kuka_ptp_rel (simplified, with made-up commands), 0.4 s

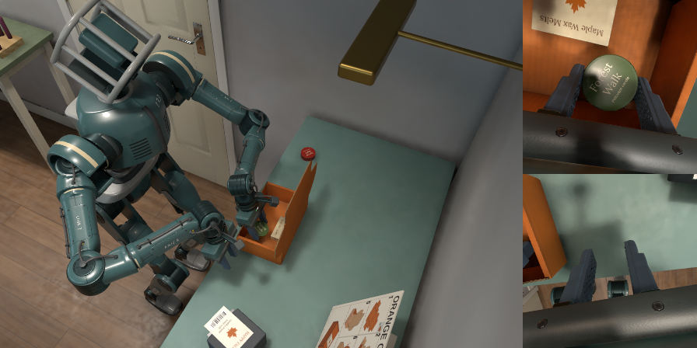R joints 84 47 -86 109 76 -84 58, 480 -179 933, 22 3 -98, 8 -100 -1, 32. L joints 61 11 -72 91 46 -97 73, 483 -6 854, 26 2 -97, 6 -100 0, 55. Torso joints 377. Base. Camera 867 -659 2061, -31 55 -78, 89 46 -3

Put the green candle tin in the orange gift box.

L: PTP_REL {A1 -2.15, A2 -0.22, A3 -1.40, A4 -1.40, A5 -2.08, A6 2.56, A7 -0.01}
L: GRIP(48.8)
